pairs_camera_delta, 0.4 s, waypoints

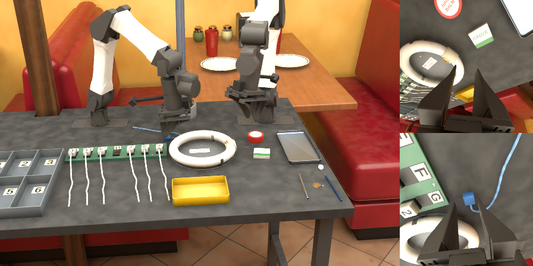R -117 -5 1552, 11 84 53, -2 -53 85, 38. L 161 -50 1429, -15 94 31, 62 33 -71, 34. Camera 730, -3 -89 -45

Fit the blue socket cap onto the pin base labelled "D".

R: position x=+2 y=+15 z=+12 rotation rx=+0.4 ry=+1.3 rz=-1.0 | L: position x=+0 y=+0 z=+0 grip=-1
